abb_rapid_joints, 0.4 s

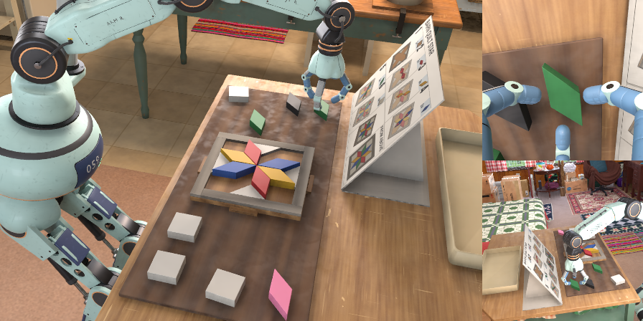R joints -22 51 48 -4 72 61, 600 248 38, 0 0 -100, 79 -61 0, 53, tips 0 -35 136, 29 17 135, -30 18 135. Torso joints 226. Base. Camera 639 -948 750, -16 77 -62, 97 23 4
MoveAbsJ [-22.0,51.0,48.5,-3.9,71.6,60.5], vmax, fine, tool0;
g_MoveTo 52.7;
Set_thumb [0.0,-34.5,135.8];
Set_index [29.4,16.6,135.3];
Set_middle [-29.9,17.6,135.3];
Set_torso [226.4];
Set_base [0.0,0.0,0.0];

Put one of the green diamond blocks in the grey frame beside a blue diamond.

MoveAbsJ [-22.0,51.6,49.5,-3.9,70.0,60.6], vmax, fine, tool0;
g_MoveTo 52.2;
Set_thumb [0.0,-34.5,135.9];
Set_index [29.5,16.8,135.3];
Set_middle [-29.6,17.6,135.3];
Set_base [-0.1,0.0,0.0];
